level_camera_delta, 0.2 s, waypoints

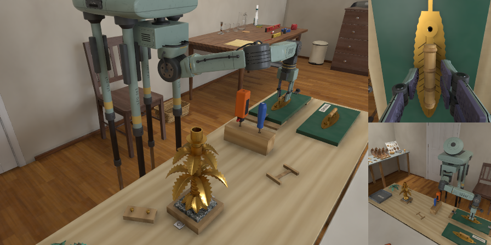R 503 536 1249, 0 100 0, 75 0 -66, 33. Base. Camera 1367, 0 48 88, 100 1 0

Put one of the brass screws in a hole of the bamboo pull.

R499471500500500500500
